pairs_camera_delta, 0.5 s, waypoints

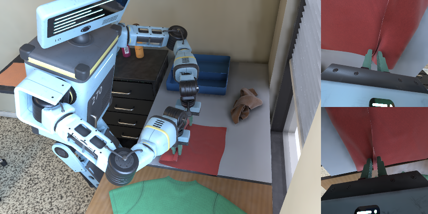R 72 193 1274, 9 74 66, 96 11 -25, 15. L 134 74 1413, 7 75 66, -96 -12 24, 15. Base. Camera 1038, -8 -75 -66

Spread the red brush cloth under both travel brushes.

R: position x=-1 y=+4 z=+3 rotation rx=+0.4 ry=+0.0 rz=+0.0 grip=+1 | L: position x=+0 y=+0 z=+0 rotation rx=-0.1 ry=+0.0 rz=+0.0 | base forward=+0 left=+0 turn_left=+0.0
